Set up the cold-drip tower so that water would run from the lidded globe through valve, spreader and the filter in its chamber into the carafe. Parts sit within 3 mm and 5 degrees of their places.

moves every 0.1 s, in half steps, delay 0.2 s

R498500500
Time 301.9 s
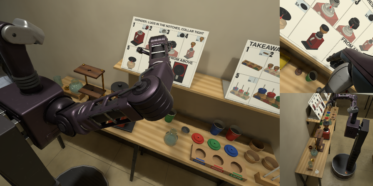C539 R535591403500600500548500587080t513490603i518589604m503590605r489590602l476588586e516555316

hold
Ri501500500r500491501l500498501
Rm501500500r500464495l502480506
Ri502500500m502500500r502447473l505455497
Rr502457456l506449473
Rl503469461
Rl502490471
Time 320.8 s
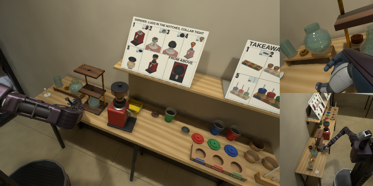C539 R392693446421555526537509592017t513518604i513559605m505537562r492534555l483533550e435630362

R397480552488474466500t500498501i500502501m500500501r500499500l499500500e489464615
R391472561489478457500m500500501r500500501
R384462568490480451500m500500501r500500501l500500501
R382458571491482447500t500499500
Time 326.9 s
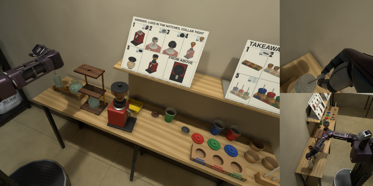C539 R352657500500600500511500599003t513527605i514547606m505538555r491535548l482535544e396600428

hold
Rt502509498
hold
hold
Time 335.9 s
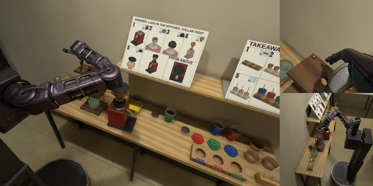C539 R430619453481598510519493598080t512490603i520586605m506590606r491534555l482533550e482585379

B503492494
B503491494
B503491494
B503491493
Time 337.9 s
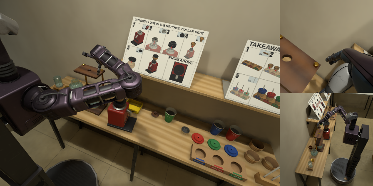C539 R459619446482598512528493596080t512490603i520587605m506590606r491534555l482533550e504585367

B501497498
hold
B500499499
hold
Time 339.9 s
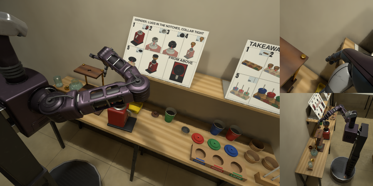C539 R468619443483598513531493595080t512490603i520588605m506590606r491534555l482533550e511585363

hold
hold
hold
Rm500501500
hold
Rm500501501
hold
hold
Rm500499500
hold
hold
Rm499499500
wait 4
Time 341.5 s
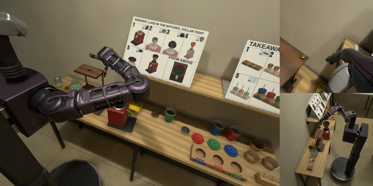C539 R468619443483598513531493595080t512490603i520588605m505589605r491534555l482533550e511585363

hold
R484496487
R468492469500498502500
R459480448497494505500
R461470436495488509500m500501500
R469466438494486511500
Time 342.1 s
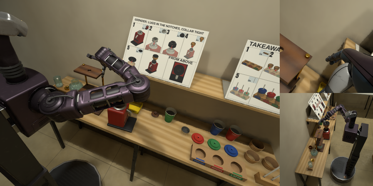C539 R463617438481597512530494595080t512490603i520588605m505589606r491534555l482533550e511584361

R479466447494486511500
R486478468
hold
R496500501498500502500
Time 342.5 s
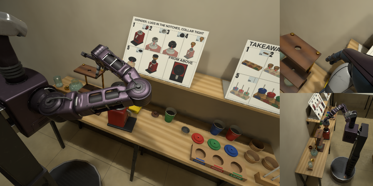C539 R459611427474596507522499598080t512490603i520588605m505590606r491534555l482533550e512583353

hold
hold
hold
hold
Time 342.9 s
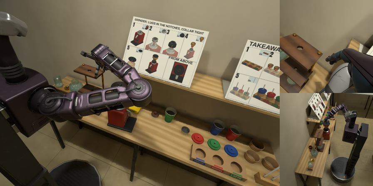C539 R459611427473596506522500598080t512490603i520588605m505590606r491534555l482533550e512583353

B502495497
B505487491
B508477484
B511468477
B514460471
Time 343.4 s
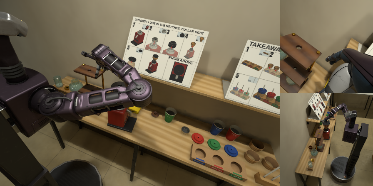C539 R462611425473596507524500597080t512490603i520588605m505590606r491534555l482533550e517583349

B517453467
B518448463
B519443460
B520441458
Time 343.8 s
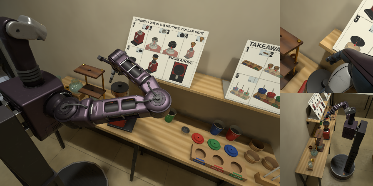C539 R488611416474596509532500595080t512490603i520588605m505590606r491534555l482533550e536583334

B521439456
B521439456
B520442459
B519444461
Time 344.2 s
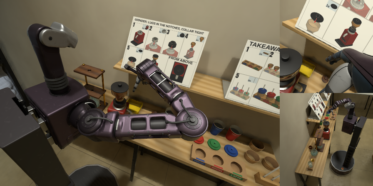C539 R522611398475596512544500590080t512490603i520588605m505590606r491534555l482533550e559583311

B517450464
B515457469
B512464475
B510472481
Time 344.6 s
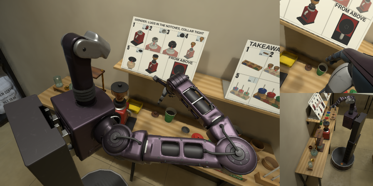C539 R552611377476596515554500584080t512490603i520588605m505590606r491534555l482533550e576583290

B507482487
hold
hold
hold
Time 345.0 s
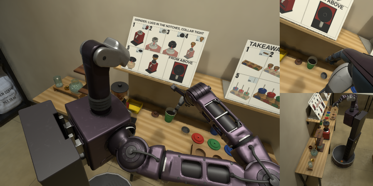C539 R562611369477596516558500582080t512490603i520588605m505590606r491534555l482533550e583583282

hold
hold
hold
hold
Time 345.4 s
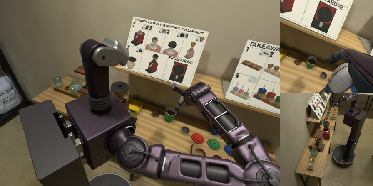C539 R561611370477596516558500582080t512490603i520588605m505590606r491534555l482533550e582583281

hold
R506516511500502498500t500505501i500497500m501496499
R522536521498502498500t500506502i500495501m501495500
R538560534495504497500t500505501i500496500m500495500
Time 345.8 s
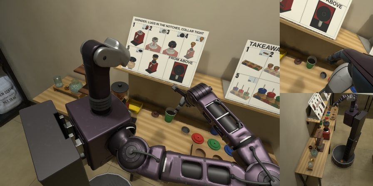C539 R561611370477596516558500582080t512490603i520588605m505590606r491534555l482533550e583583282

R548576545495506495500t500504501i500503499m500499500
R556588553495508493500t500508501i500503499m500498500r500500498l501500499
R558594557495508493500t500499500i500505499m500499500r501500500l501500500
R560596557495508493500t500503500i500503499m500497500r500500499e513536553
